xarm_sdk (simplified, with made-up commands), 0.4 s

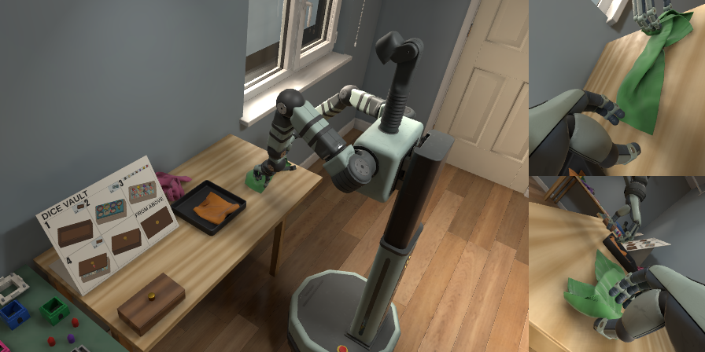R 529 -143 34, 1 39 -92, 6 92 39, 33, tips 12 16 105, 18 62 106, 3 62 105, -11 63 102. L 470 97 74, 4 -1 -100, -90 43 -4, 37, tips 13 -15 104, 20 -64 105, 6 -64 105, -8 -34 56. Base. Camera -263 1276 1194, 41 -67 -62, -82 -57 8
right.set_servo_cartesian([528.9, -143.0, 34.5, 157.0, -0.7, 176.7])
right.set_gripper_position(352)
right.move_thumb(12.2, 16.2, 104.7)
right.move_index(17.7, 62.2, 105.7)
right.move_middle(3.0, 62.1, 105.2)
right.move_ring(-10.5, 62.8, 102.4)
left.set_servo_cartesian([469.5, 97.0, 73.7, -177.7, 0.4, -115.2])
left.set_gripper_position(386)
left.move_thumb(12.7, -15.1, 104.1)
left.move_index(19.6, -64.3, 105.0)
left.move_middle(5.5, -64.4, 105.3)
left.move_ring(-8.4, -33.8, 55.8)
base.move(0.0, 0.0, 0.0)

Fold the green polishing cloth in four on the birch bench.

right.set_servo_cartesian([528.5, -144.9, 35.7, 157.7, -0.7, 176.9])
right.set_gripper_position(364)
right.move_thumb(12.3, 15.1, 104.7)
right.move_index(17.7, 63.3, 105.7)
right.move_middle(3.0, 63.2, 105.2)
right.move_ring(-10.6, 63.8, 102.4)
left.set_servo_cartesian([469.6, 97.1, 73.7, -177.7, 0.4, -115.2])
left.set_gripper_position(385)
left.move_thumb(12.6, -15.7, 104.2)
left.move_index(19.6, -64.4, 104.9)
left.move_middle(5.5, -64.6, 105.3)
left.move_ring(-8.1, -33.8, 56.2)
